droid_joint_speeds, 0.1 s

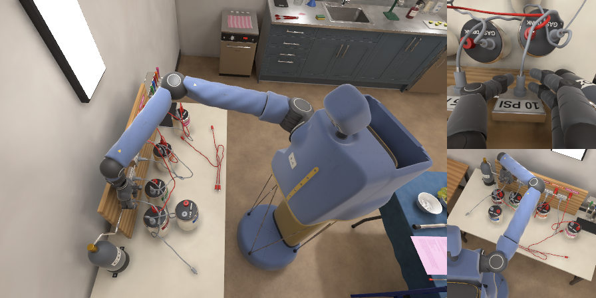R joints 102 27 -118 77 -71 17 69, 905 -212 298, -4 1 -100, 31 95 0, 28, tips 0 -26 177, 15 24 178, -15 24 178. Torso joints 815. Base. Camera 657 349 1460, -21 -53 -82, -95 29 6

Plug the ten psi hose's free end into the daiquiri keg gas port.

[0.08, 0.03, 0.05, 0.08, -0.09, 0.02, 0.02, 0.82, 0.000, 0.000, 0.000, 0.000, 0.000, 0.000, 0.000, 0.000, 0.000, -0.001, 0.000, 0.000, 0.00]
